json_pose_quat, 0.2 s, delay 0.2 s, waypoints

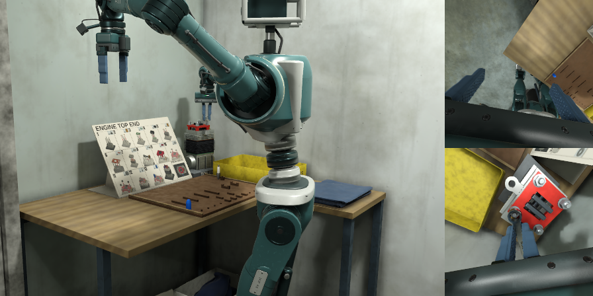R 401 -664 1076, 0 -1 -100, 95 31 0, 12. L 430 231 1283, 0 0 -100, 0 -100 0, 110. Base. Camera -165 1453 1330, 22 -96 -18, -97 -23 2
{"right": {"position": [0.401, -0.664, 1.076], "rotation": [0.003, 0.587, 0.809, -0.004], "gripper": 0.012}, "left": {"position": [0.430, 0.231, 1.283], "rotation": [0.000, 1.000, 0.001, 0.000], "gripper": 0.110}, "base": [0.000, 0.000, 0.000]}

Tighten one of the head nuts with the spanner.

{"right": {"position": [0.401, -0.664, 1.072], "rotation": [0.002, 0.584, 0.812, -0.008], "gripper": 0.000}, "base": [0.001, 0.000, 0.000]}
